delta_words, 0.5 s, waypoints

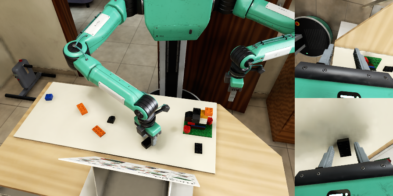R -34 833 535, 1 100 0, 68 -1 -73, 52. L 346 766 719, 0 100 -1, -20 -1 -98, 52. Base. Camera 877, -4 73 68, 100 5 0

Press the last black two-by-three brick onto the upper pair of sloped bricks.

R right 0 close 52 L right 0 B500500500
